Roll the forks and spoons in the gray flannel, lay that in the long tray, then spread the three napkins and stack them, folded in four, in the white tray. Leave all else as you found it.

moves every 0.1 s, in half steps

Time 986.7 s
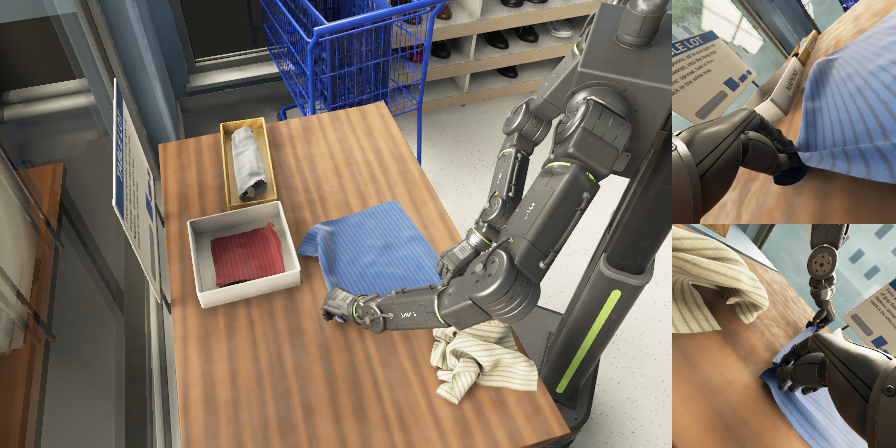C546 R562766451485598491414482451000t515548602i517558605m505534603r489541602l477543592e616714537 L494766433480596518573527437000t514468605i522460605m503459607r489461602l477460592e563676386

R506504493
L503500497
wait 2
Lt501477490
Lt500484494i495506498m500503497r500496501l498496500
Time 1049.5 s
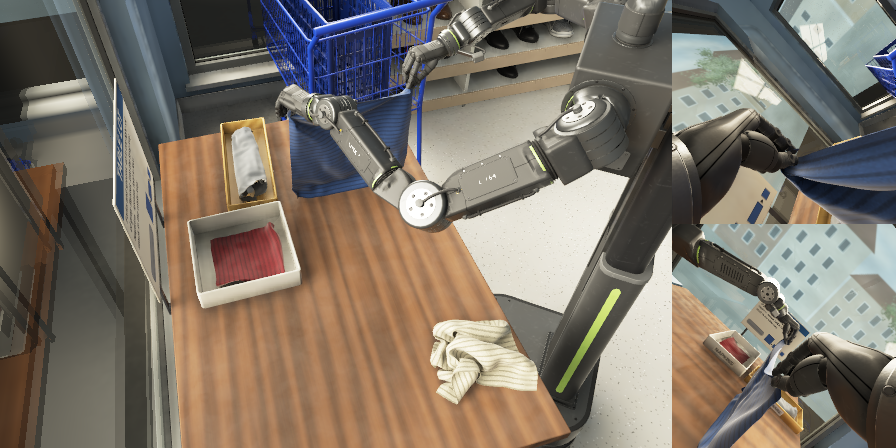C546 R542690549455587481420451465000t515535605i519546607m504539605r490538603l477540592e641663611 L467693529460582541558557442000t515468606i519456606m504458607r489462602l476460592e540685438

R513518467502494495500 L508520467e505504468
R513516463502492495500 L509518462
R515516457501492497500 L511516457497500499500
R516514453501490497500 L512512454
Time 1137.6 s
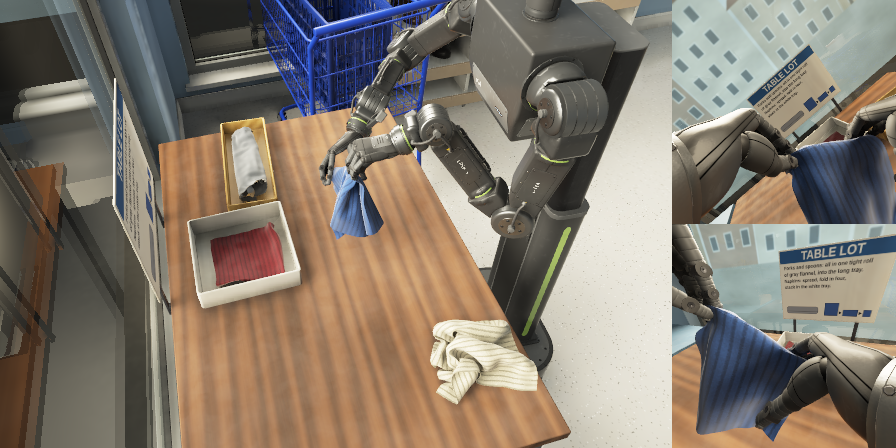C546 R500721499511569429404490475079t512493604i518583606m503586606r490586602l477584588e546699606 L505698481456590499589544515000t513470605i517459605m504460605r489462602l476449591e595722469

R502496501
R501494504
R501488511
R500482516
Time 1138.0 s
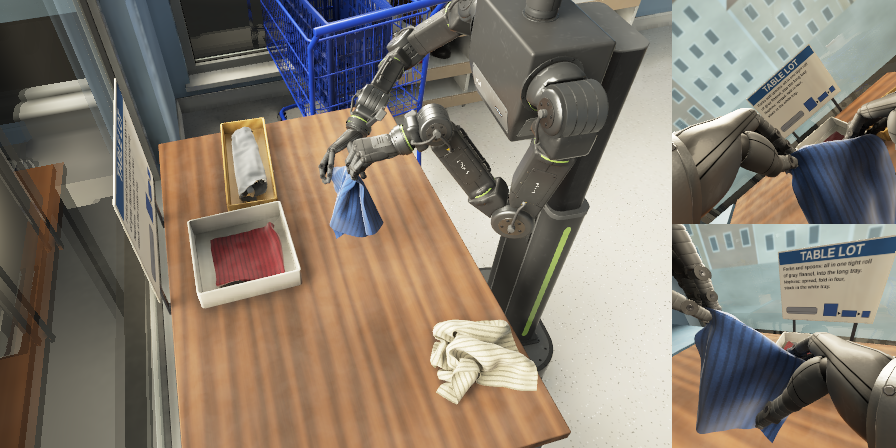C546 R499720500511569429404490475079t512493604i518583606m503586606r490586602l477584588e546698607 L505698481456590499589544515000t513470605i517459605m504460605r489462602l476449591e595722469

R499478518
R498476522
R498476522
R500476523
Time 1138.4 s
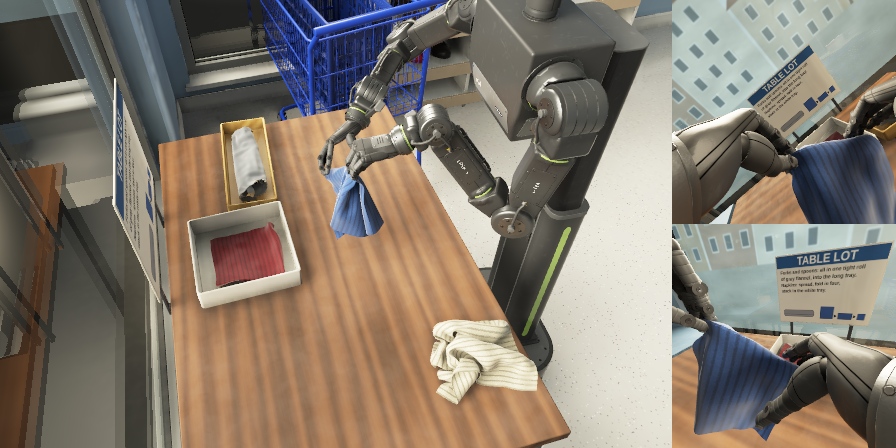C546 R499717504511569429404490475079t512493604i518583606m503586606r490586602l477584588e546695610 L505698481456590499589544515000t513470605i517459605m504460605r489462602l476449591e595722469

R500476523
R498476522
R499476520
R499478518
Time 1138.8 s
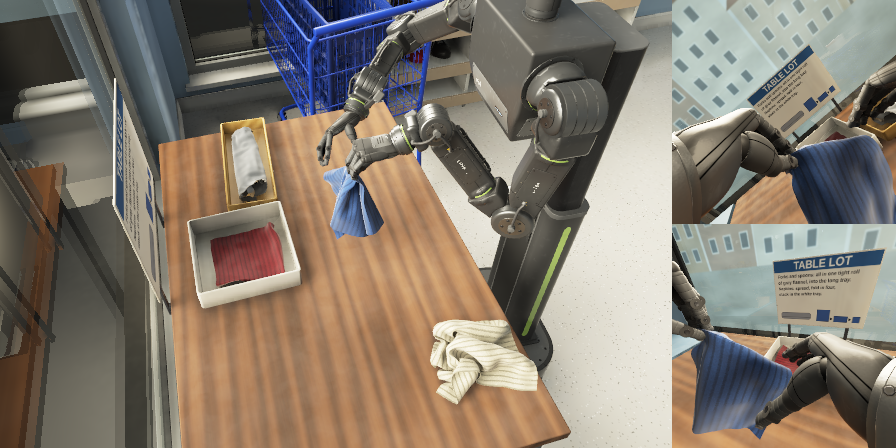C546 R498713508511569429404490475079t512493604i518583606m503586606r490586602l477584588e546691614 L505698481456590499589544515000t513470605i517459605m504460605r489462602l476449591e595722469

R500484515
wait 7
R503498497
hold
hold
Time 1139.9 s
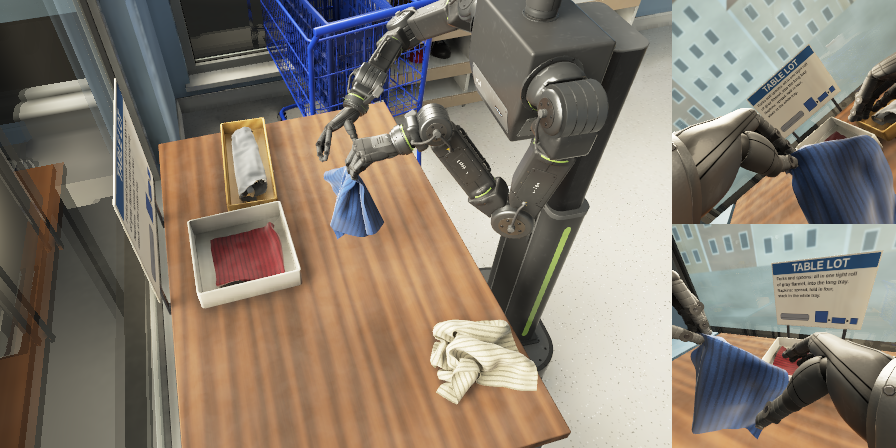C546 R498711510511569429404490475079t513493604i518583606m503586606r490586602l477584588e546689616 L505698481456590499589544515000t513470605i517459605m504460605r489462602l476449591e595722469

hold
R502508501498502493500t500503500i500502499m500498500r500497500l500497501
R504518501494506486500t500508500i500496499m500492500r500491500l500493503
R505532504490512475500t500512500i500493499m500489500r500488500l500489504
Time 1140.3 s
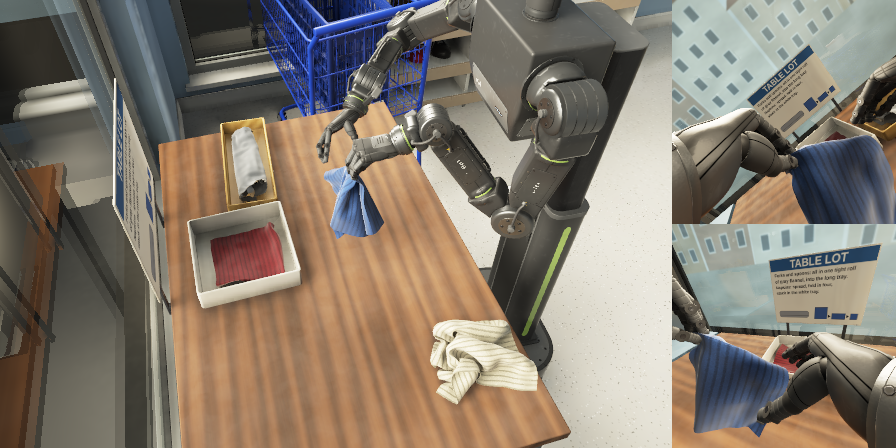C546 R498713510513567427403494477069t513499605i518580607m503581606r490580602l477577591e546689616 L505698481456590499589544515000t513470605i517459605m504460605r489462602l476449591e595722469

R507540504488514468500t500511500m500489500r500488500l500487502
R507546506487516463500t500511500i500492499m500488500r500488500l500489500
R507546506487518463500t500512500i500489500m500488500r500488500
R507546506487518463500t500510500i500488500m500490500r500495500l500500499
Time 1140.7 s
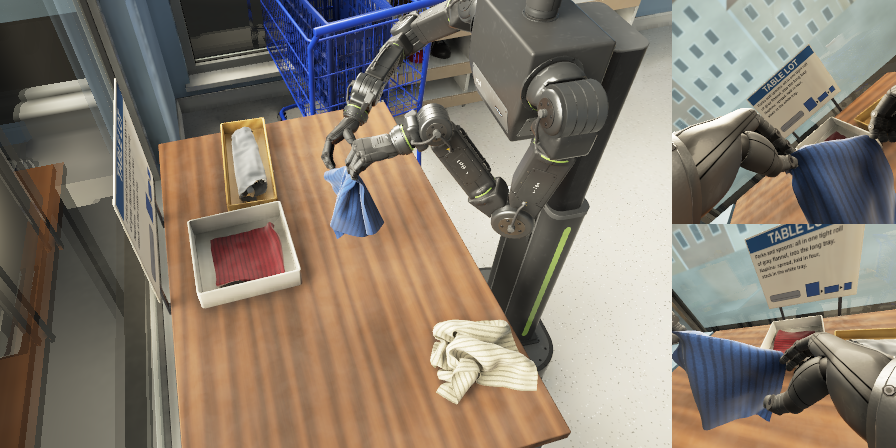C546 R499720511519558421402513486042t513513605i518568605m503566606r490565602l477564592e549692615 L505698481456590499589544515000t513470605i517459605m504460605r489462602l476449591e595722469

R507548506487518463500t500503500i500495500r500495500l500499500
R507548506486518461500t500503500i500495500
R507548506486518461500t500505499m500498499e509508496
R509546507486518461500t500501500i500498500m500499500
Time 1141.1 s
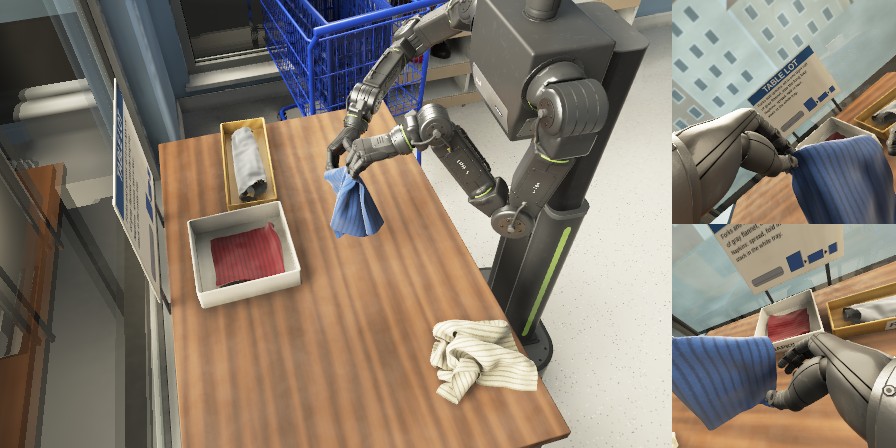C546 R500728511522546414406534494031t513518604i518562605m503562605r490562602l477564592e551694615 L505698481456590499589544515000t513470605i517459605m504460605r489462602l476449591e595722469

R509546505487516463500i500499500
R508544500490514470500t500499500
R508538494494510478500
R508532486
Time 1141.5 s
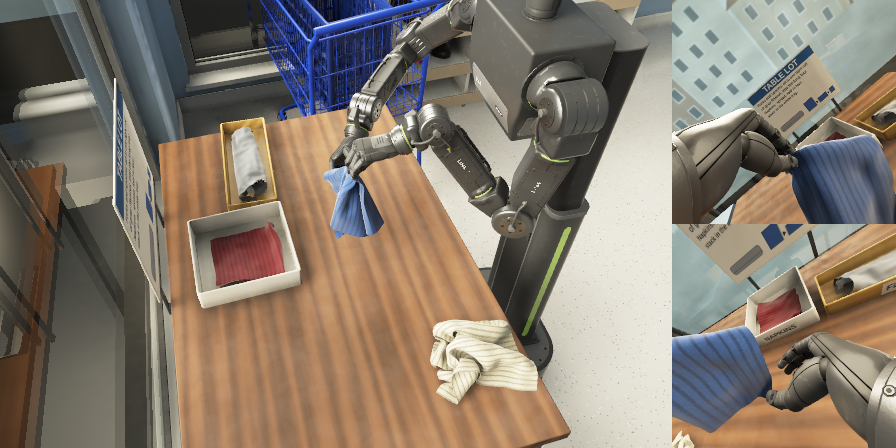C546 R501735511522537410413549499031t513517604i517561605m503561606r490562602l477564592e553696614 L505698481456590499589544515000t513470605i517459605m504460605r489462602l476449591e595722469

R507528481
R508526477501502498500
R509526475
R509526475
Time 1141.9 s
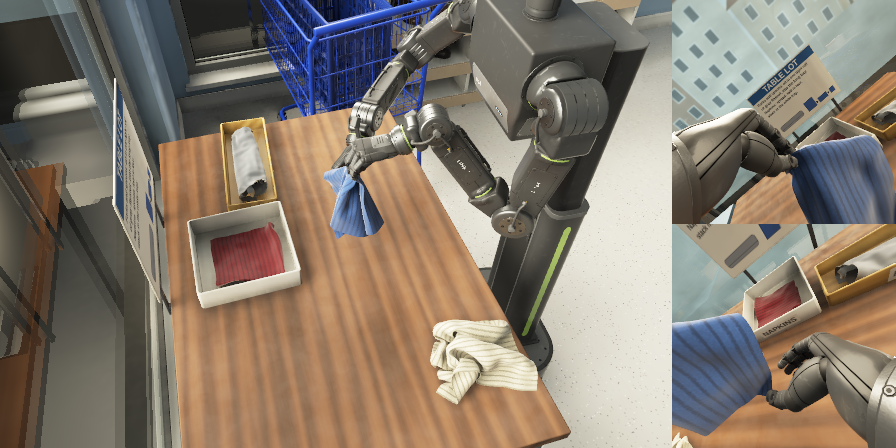C546 R502740508522536410414550499031t513517604i517561605m503561606r490562602l477564592e553700610 L505698481456590499589544515000t513470605i517459605m504460605r489462602l476449591e595722469

R509524475
R508520477
R509516475
R507514475
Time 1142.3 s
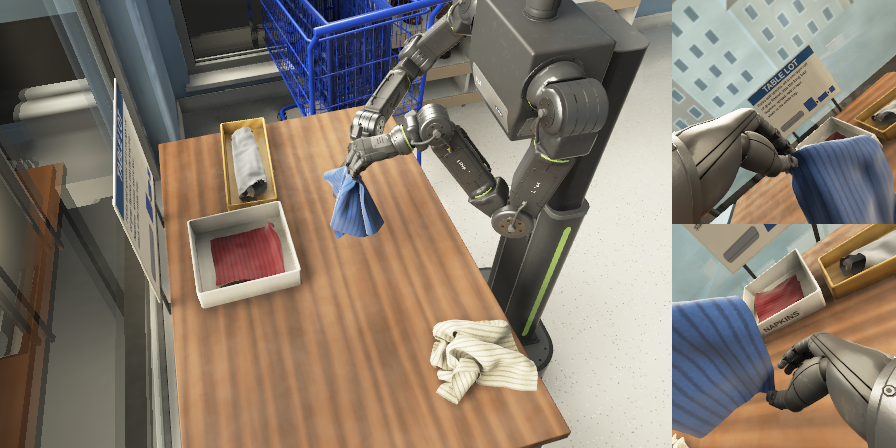C546 R503743504522537410414551499031t513517604i517561605m503561606r490562602l477564592e554703606 L505698481456590499589544515000t513470605i517459605m504460605r489462602l476449591e595722469

R507510475
R507508475
R509508475
R509508475499500502500
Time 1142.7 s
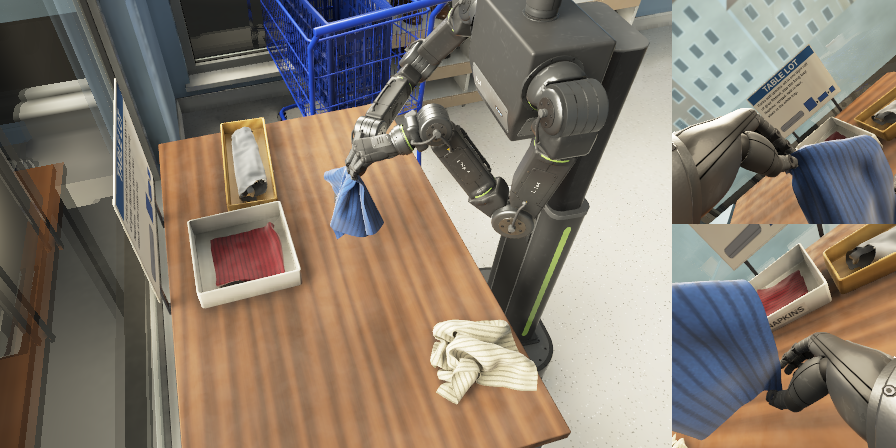C546 R504745500522537410414550499031t513517604i517561605m503561606r490562602l477564592e555706603 L505698481456590499589544515000t513470605i517459605m504460605r489462602l476449591e595722469

R509508475
R508506479
R507506483
R505504489
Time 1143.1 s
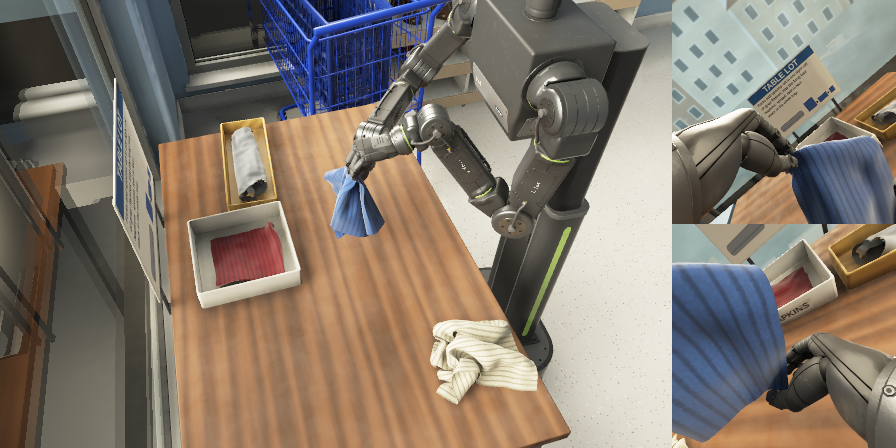C546 R505746497522536409413550499031t513517604i517561605m503561606r490562602l477564592e556708600 L505698481456590499589544515000t513470605i517459605m504460605r489462602l476449591e595722469

hold
hold
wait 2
Rt500504500i500495500m500495500r500496500l500496500
Rt500505500m500494500r500495500
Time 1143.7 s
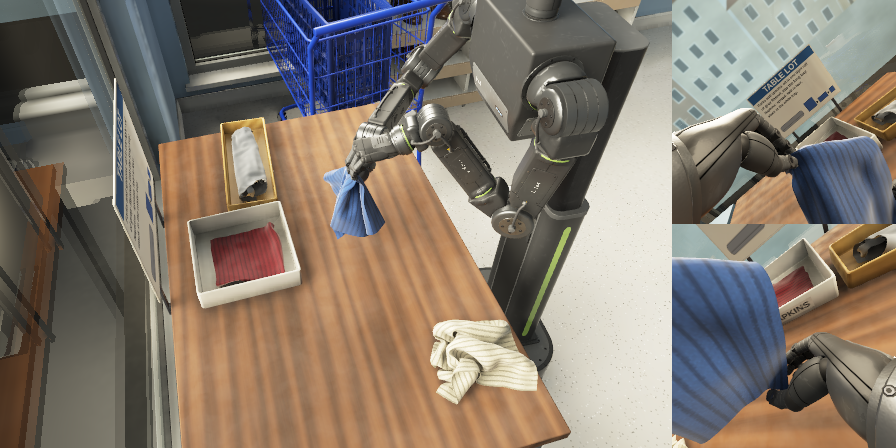C546 R505747496522536409413550499027t513519604i517559605m503559606r490560602l477562592e556709599 L505698481456590499589544515000t513470605i517459605m504460605r489462602l476449591e595722469

Ri500495500m500494500r500495500l500496500
Rt500504500i500494500m500494500r500495500l500495500
Rt500504500i500495500m500494500r500495500
Ri500494500m500494500r500495500l500495500
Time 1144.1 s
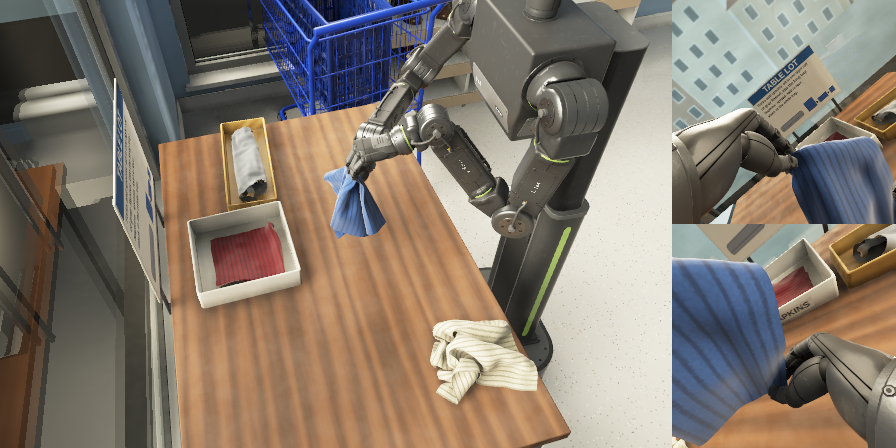C546 R505747496522536409413550499017t513524604i517553606m503552606r490554602l477557592e556709599 L505698481456590499589544515000t513470605i517459605m504460605r489462602l476449591e595722469

Rt500504500i500494500m500494500r500495500l500495500
Rt500504500i500494500m500494500r500495500l500495500
Rt500504500i500494500m500494500r500495500l500495500
Rt500504500i500494499m500494499r500495500l500495500
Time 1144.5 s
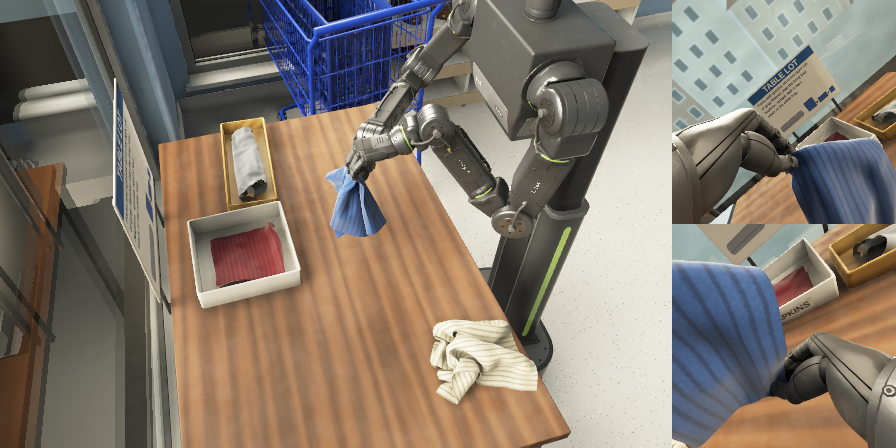C546 R505747496522536409413550499004t513529604i518546606m503544606r490548602l477550592e556709599 L505698481456590499589544515000t513470605i517459605m504460605r489462602l476449591e595722469

Rt500504500i500494499m500494499r500495500l500495500
Rt500505500i500494499m500494500r500495500l500494500
Rt500505500r500495500l500494500
Rt500506500r500495500l500494500
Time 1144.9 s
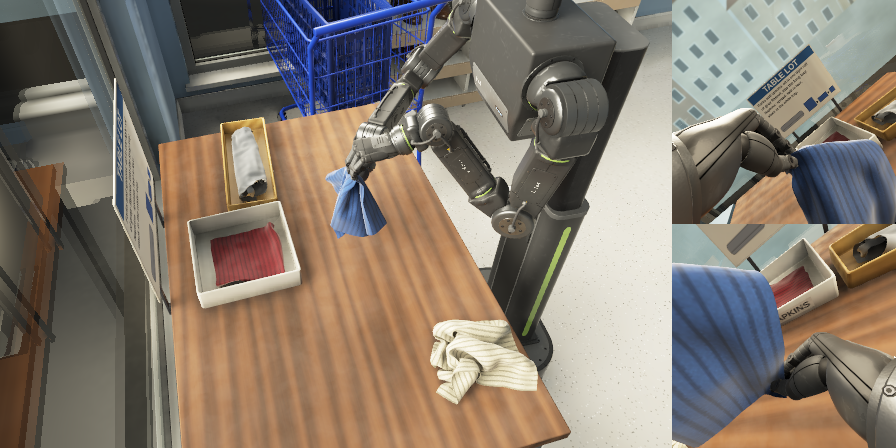C546 R505747496522536409413550499000t513530606i518541605m503539606r489542602l477543592e556709599 L505698481456590499589544515000t513470605i517459605m504460605r489462602l476449591e595722469

Rt500506499m500498499r500496500
Rt501512496i499493498m501497498
Rt502519493i499489496m501495497
Rt502522491i498487495m501494496
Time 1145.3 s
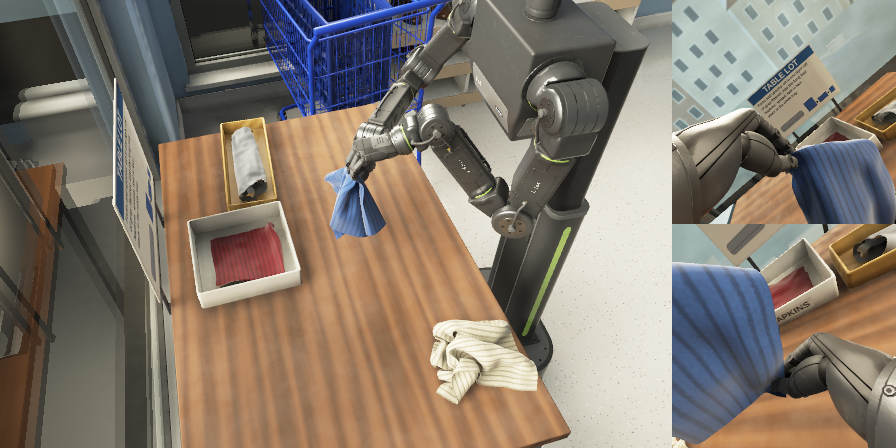C546 R505747496522536409413550499000t513532605i520540605m504539606r489538602l477540592e556709599 L505698481456590499589544515000t513470605i517459605m504460605r489462602l476449591e595722469

hold
hold
hold
Ri496489495
